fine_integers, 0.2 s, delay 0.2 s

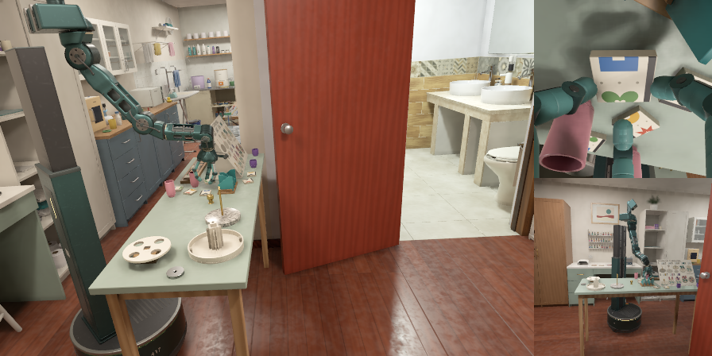R 427 -213 47, -23 9 -97, -77 -62 12, 45, tips 0 -34 153, 30 18 152, -20 12 149. Base. Camera -419 -1558 601, 64 69 -34, 71 -70 -7
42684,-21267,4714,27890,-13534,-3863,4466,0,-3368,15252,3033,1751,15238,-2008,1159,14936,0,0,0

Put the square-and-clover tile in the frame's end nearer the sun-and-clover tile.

39824,-21227,12041,28983,-11715,-427,3012,0,-2472,15016,1881,1079,14906,-1935,1137,14951,1,0,1
